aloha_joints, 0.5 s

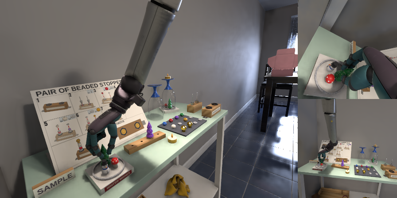R joints 15 71 9 77 53 42 -126, 599 44 67, 0 7 -100, 33 94 7, 11, tips 14 34 124, 24 58 125, 6 61 125, -10 43 56, -22 42 51. Torso joints 889. Camera 230 244 321, 63 -74 -23, -77 -63 -7
[0.267, 1.240, 0.163, 1.336, 0.919, 0.726, -2.196, 0.11, 0.014, 0.034, 0.124, 0.024, 0.058, 0.125, 0.006, 0.061, 0.125, -0.010, 0.043, 0.056, -0.022, 0.042, 0.051, 0.889]

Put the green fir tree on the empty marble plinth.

[0.266, 1.242, 0.162, 1.334, 0.917, 0.727, -2.193, 0.92, 0.015, -0.010, 0.123, 0.022, 0.104, 0.125, 0.004, 0.101, 0.126, -0.014, 0.095, 0.123, -0.024, 0.066, 0.108, 0.889]
